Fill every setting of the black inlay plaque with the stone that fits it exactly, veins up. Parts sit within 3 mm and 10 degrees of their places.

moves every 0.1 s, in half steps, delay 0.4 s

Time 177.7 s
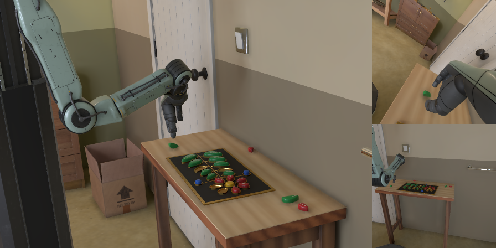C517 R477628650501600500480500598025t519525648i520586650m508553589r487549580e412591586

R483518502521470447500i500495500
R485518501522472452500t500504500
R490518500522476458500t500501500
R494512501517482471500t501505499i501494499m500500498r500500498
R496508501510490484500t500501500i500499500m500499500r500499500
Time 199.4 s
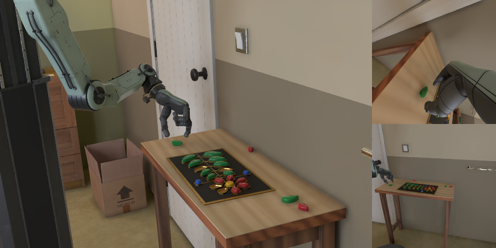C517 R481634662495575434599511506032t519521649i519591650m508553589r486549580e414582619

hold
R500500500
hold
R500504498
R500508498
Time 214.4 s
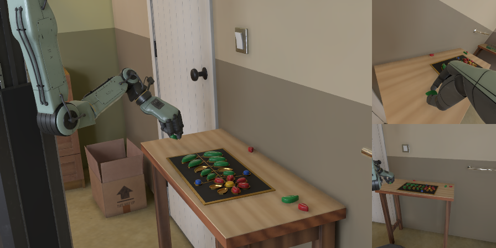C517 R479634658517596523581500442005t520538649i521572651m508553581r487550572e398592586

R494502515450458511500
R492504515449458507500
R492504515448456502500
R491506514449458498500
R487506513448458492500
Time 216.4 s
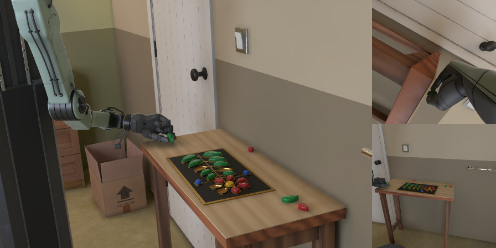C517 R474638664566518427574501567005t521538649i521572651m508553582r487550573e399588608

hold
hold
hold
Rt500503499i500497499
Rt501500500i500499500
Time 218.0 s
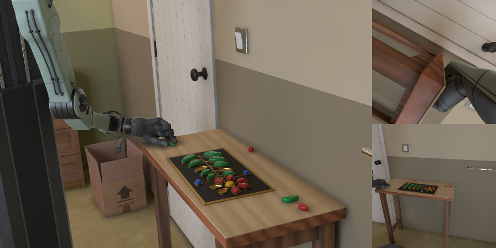C517 R474642664566518427574501567011t520534649i521576651m508553582r487550573e399587610

Rm500500503
Ri500499500
Rm500500502
hold
hold
R500496500
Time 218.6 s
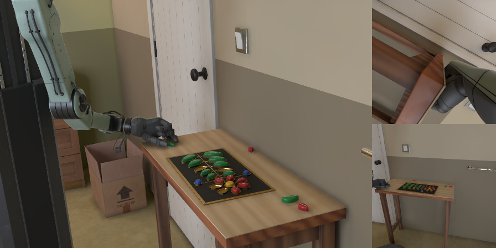C517 R474642664566518427574501567017t519531649i520582650m508553588r487549579e399587610

R500488500
R500480500
R500470500502500500500
R500468498507500506500
R500472498515500514500
R503478497524500522500
R503484497532500528500
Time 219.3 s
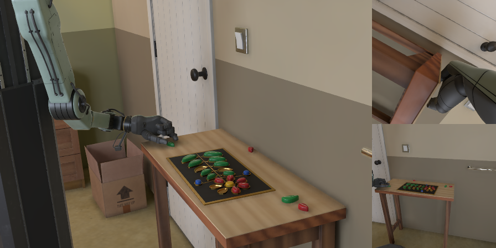C517 R474640664566518427574501567017t519531649i520581650m508553589r487549579e399588609

R503490495539502534500
R506490493544502539500
R508490494548500542500
R508490492548500542500
R506490491546502542500
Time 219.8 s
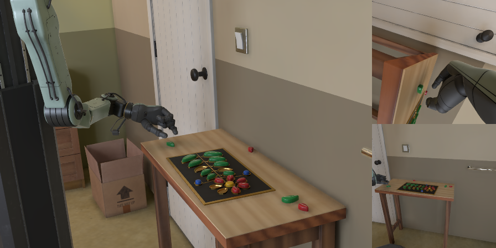C517 R474634664561542433574500567017t519531649i520581650m508553589r487549579e398590598

R506494491544502539500
R508498492545502537500
R508498492543500537500
R506500491539500534500
R505502495529502525500
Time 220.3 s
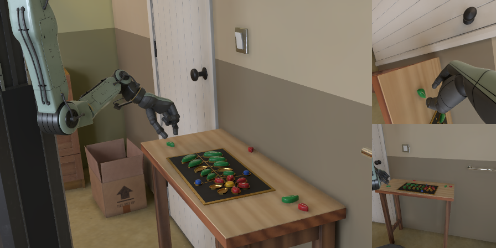C517 R474633663534586461575501566017t519531649i520581650m508553589r487549579e397592586

R503502497519502515500
R500502498509500506500
R500500500503500503500
hold
R500500500
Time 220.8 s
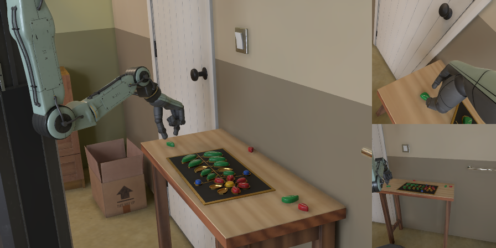C517 R475633662503600496575500566016t519531649i520581650m508553589r487549579e395593580

Rt500501500
R498500500500502500500i500499500
R499496498500504500500
R501496496498510500500
R501496494498518500500
R499502494500522500500
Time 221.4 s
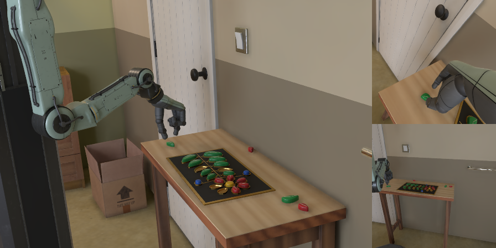C517 R475634662500600500575500566016t519531649i520581650m508553589r487549579e395593580

R499510494500524500500
R501512496500520500500
R501508496498512500500
R500506498498506500500
hold
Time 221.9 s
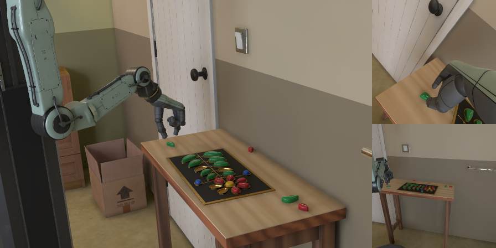C517 R475633661500600500583500556015t520532649i520581650m508553589r487549579e395593579

R500500500
hold
hold
R500504502
R497508503
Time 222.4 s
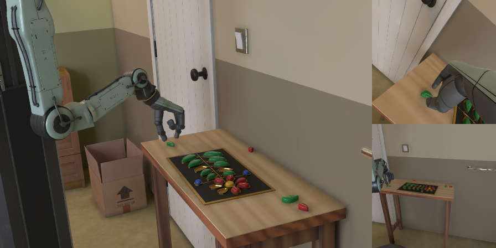C517 R475635660500600499589500546015t520532649i520581650m508553589r487549579e394593579

R497516503502498500500
R499524504
R499522504
R500516502
R500510500500498498500
hold
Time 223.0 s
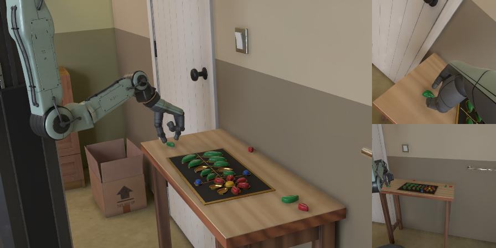C517 R475638661500600500588500547015t520532649i520581650m508553589r487549579e394593579

R498500500500500500500
hold
hold
Rt500504500i500497500
R500502500t500505500i500496500
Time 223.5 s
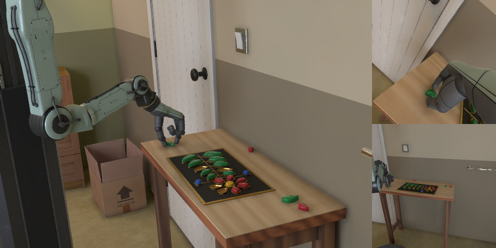C517 R475641661500600500588500548015t519532649i520581650m508553589r487549579e394593579

Rt500505500i500495500
Rt500506500i500495500
Ri501495500
Rt500506499i501495500
Rt500507499i501495500
Rt500505499i500497499
Rt501508498i501494498m500500496r500500497
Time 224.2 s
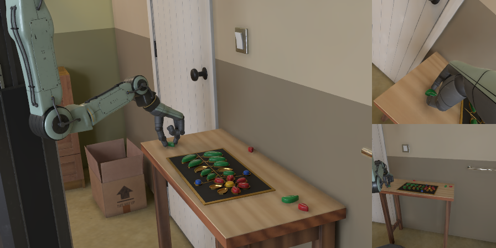C517 R475641661500600500588500548009t519536649i521576650m508553589r487549579e394593579

Rt501509497i501493497
R500496498t501510497i501491497r500500496
R500486498i501491498m500500496r500500497
R500470498m500500496r500500497
R502454499r500500497
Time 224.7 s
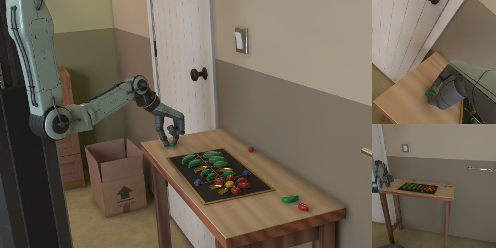C517 R475641662500600500588500548005t519539649i521573650m508553589r487549579e394593579

R509454486500496500500t501508498m500500496r500501497
R522464468500490500500
R535480447500486500500m500500496r500501497
R545494430500482500500
R549500423500478500500m500500497r500501497
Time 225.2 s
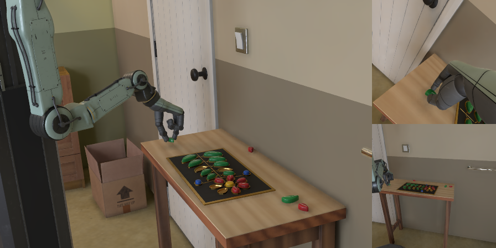C517 R475635661500600500588500547004t520540649i521573651m508553582r487549573e394593579

R552500420500478500500
R552500420498478500500
R552500418498478500500
R557500415498478500500
R558500409498476500500
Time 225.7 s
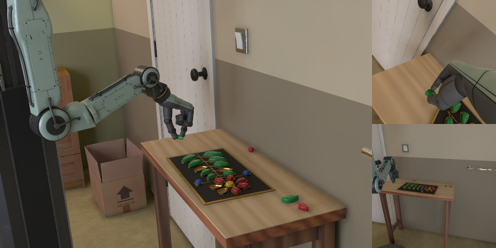C517 R483630648500600501581500558004t520540649i521573651m508553578r487550570e393593578

R562502404498474500500m500501499r500501499
R564506402498472500500
R564510402498472500500
R558516411498476500500
R549520423498480500500
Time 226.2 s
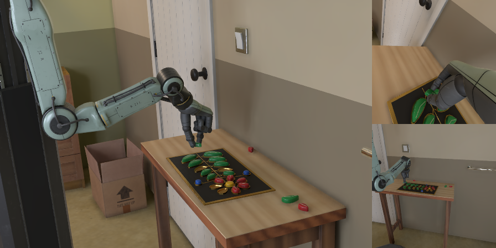C517 R500630622500600501564500576004t520540649i521573651m508553576r487551568e402592580

R536516443498486500500
R523510464498490500500
R510506484
hold
hold
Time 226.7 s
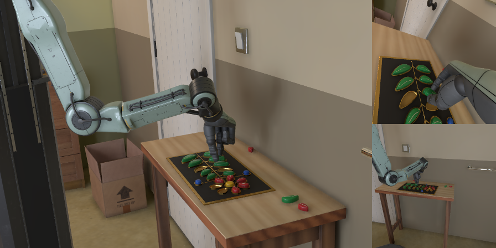C517 R516634597500600501544499590004t520540649i521573651m508554576r487552567e423588575

R500500500
R502504500
R502508500500498500500
R502514500
R500520500
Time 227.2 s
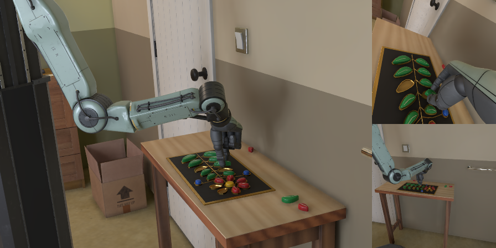C517 R519635592500600500540500592004t520540649i521573651m508554576r487552567e427587573

R500516500
R500510500
R500504500
R500502500
hold
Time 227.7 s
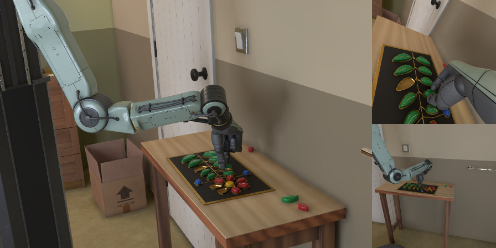C517 R520638592500600500539500592004t520540649i521573651m508554576r487552567e428587573

R500500500
Rt500506499i501493498
R500502500t500502499i500498499
Rt500499500i500501500
R500502500
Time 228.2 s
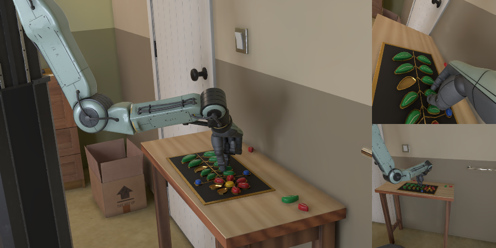C517 R520640592500600500539500592004t520540649i521573651m508554576r487552567e428587573

Rt500499500i500501500
Rt500499500i500501500
R500500502t500497500i499503500
R500492502t500495500i499505500m500499503r500499503
R500480500m500499505r500499506
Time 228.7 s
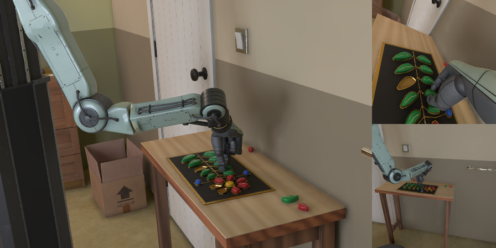C517 R520640592500600500539500592006t519538649i521574651m508554576r487552567e428587573

R502464500t500499500i500501500m500499510r500499506
R503458505500504502500r500499507
R507464514501516504500m500500504r500499506
R511476525503528507500m499500503r500498505
R516488539504542507500m499500503r500499503
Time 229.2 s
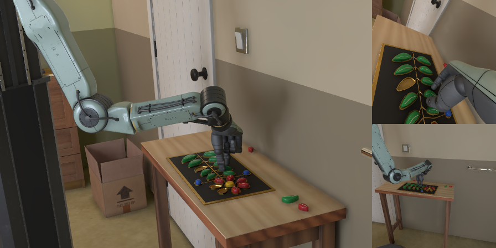C517 R520639592500600500539500592012t519535649i520578651m508553577r487551569e428587573

R521496550506554508500r500499502
R523500553508560508500m500500503
R523500553511560507500
R521502552511558505500
R521502550511558505500
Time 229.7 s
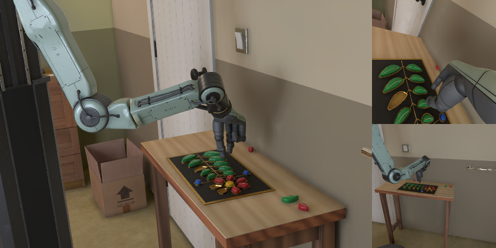C517 R522630598496600502558501582012t519534649i521578651m508552587r487549579e427587575

R520500548510556502500
R518502547510554500500
R516502547510552500500
R514504544510550500500
R515508542511548498500
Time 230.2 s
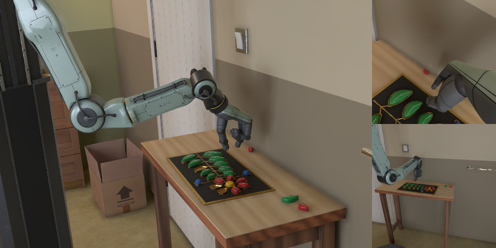C517 R528630613493599515592501538012t519534649i521578651m508552590r487548580e422589580

R515512542511548498500
R514516544509548498500
R514518544509548496500
R510516535507538496500
R505510522505522497500
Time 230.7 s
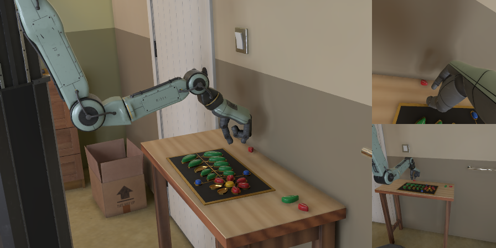C517 R533631626502597526599500489011t519534649i521578651m508552590r487548580e420589586

R502506509502512499500
hold
hold
R501496496502502499500
R504492493505508497500t500497500i499503500
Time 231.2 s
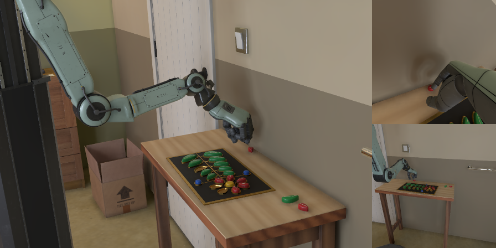C517 R537635636515594530589500454011t519534649i521578651m508552590r487548580e422588592

R506490485509516496500
R509492479512522493500
R509500478514526491500
R509508479512526491500
R508510485508518492500
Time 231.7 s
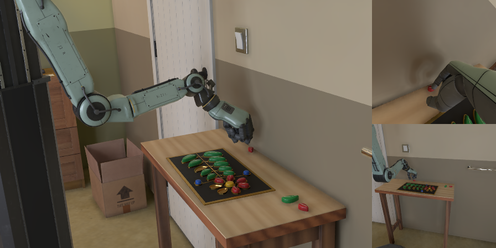C517 R537635636518594531587500451012t519534649i521578651m508552590r487548580e422588592

R504508493506510493500
R501504496503506497500
hold
hold
R507506506500498500500
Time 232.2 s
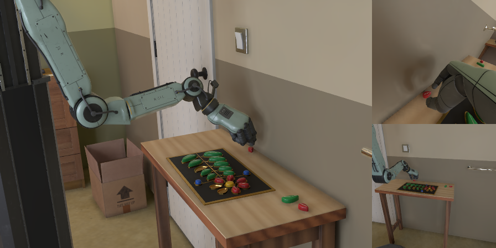C517 R541635631532588536574500433016t519532649i520581651m508552590r487548580e419588590

R514512511500496500500
R515520514500494500500
R515524514
R508522508500498500500
R501514502
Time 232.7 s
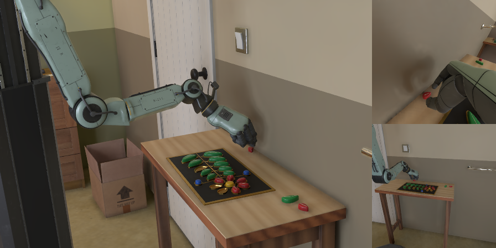C517 R541636631534587536573500431016t519532649i520581651m508552590r487548580e420588591

R500506500
hold
hold
Rt500505500i501494500
Rt500506500i501493500
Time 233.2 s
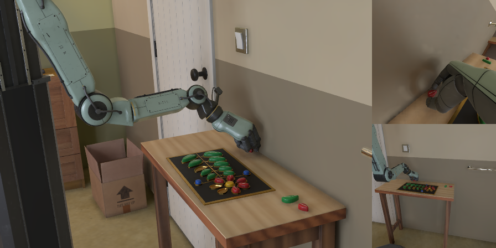C517 R544641633533587537575500433016t519532649i520581651m508552590r487548580e423587592

Rt500506500i501492500
Rt500506500i501493500
Rt499505500i501493500
Rt499503499i500496499
Rt500506497i501493497m500500498r500500498
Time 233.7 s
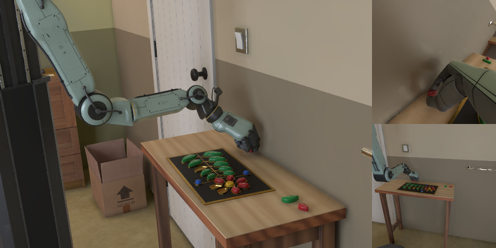C517 R544641633533587537575500433011t520534649i521577651m508552590r487548580e423587592

Rt500509497i501492497m500499496r500500496
R500496500
R500486500t499507499i501495499m500500496r500500496
R500472498t500505499i501495499m500500496r500500497
R501456496500498500500m500500496r500501497
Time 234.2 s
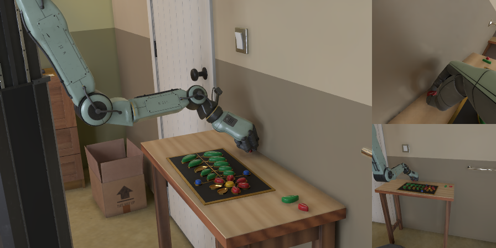C517 R544641633533587537575500433006t521536649i521571650m508552589r487548579e423587592

R500456484500494500500m500501497
R498466463500490500500
R498480438500482500500
R499492416500476500500
R496498403500472500500
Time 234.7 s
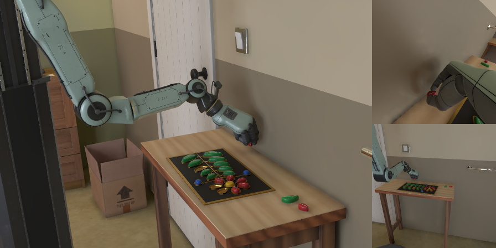C517 R544634633533587538575500434006t520537649i521572651m508552583r487549573e422587592

R497498401500470500500
R498500403500472498500
R498500403500472498500t501507498i501494498
R496500403500472500500t501508498i501493498m500500499r500501498
R497498401498472500500t501509498i501492498m500500498
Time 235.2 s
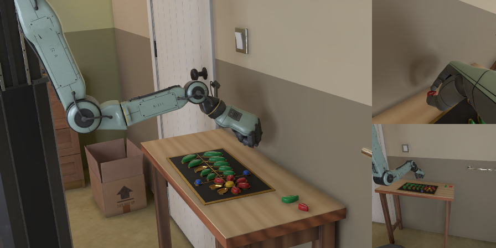C517 R543631615525587543586501449006t520537649i521572651m508553581r487549573e417590583

R498500395498468500500m500500497r500501497
R498502387500466502500i501491497m500500497r500501497
R499500383500466502500m500500497
R496502384498466500500m500501497r500501498
R497506390498466500500
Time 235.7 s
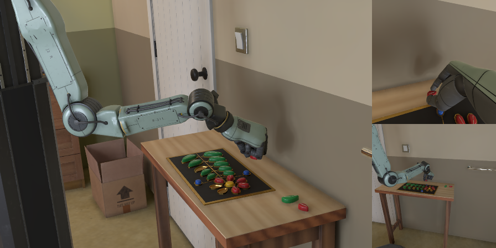C517 R542630585512587548597500477006t520537649i521571651m508553580r487550571e419589574

R497510399500468500500
R498514413500474500500
R499516426498478501500
R499514444498484501500
R498510465498490500500
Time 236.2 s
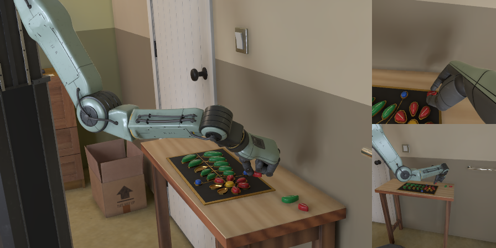C517 R540631556497587550600500507006t520537649i521571650m508554576r487552568e435582558

R498510483498494500500
R501508494i501493498
R500516500t500506499i500495499m500499501r500500501
R500524500t500505499i500496499m500499503r500499502
R500522500m500499504r500498503
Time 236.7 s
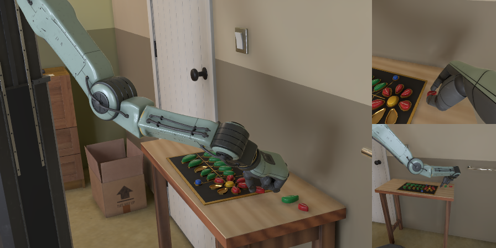C517 R539635537487586549597500526006t520537649i521571650m508554576r487552568e448570543

R502516500m500499504r500498503
R500510502r500499503
hold
hold
R500502500m500500501
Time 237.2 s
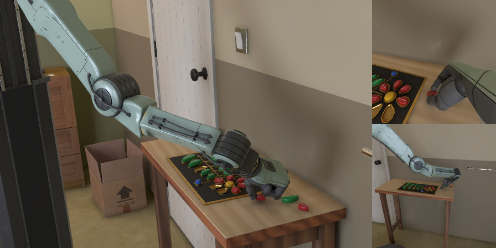C517 R539640537487587548596500526006t520537649i521572651m508553578r487551570e450567541

Rt500502499i500498499
Rt500499500i500501500m500500499
Rm500500499
Rt500499500i500501500
Rt500499500i500501500
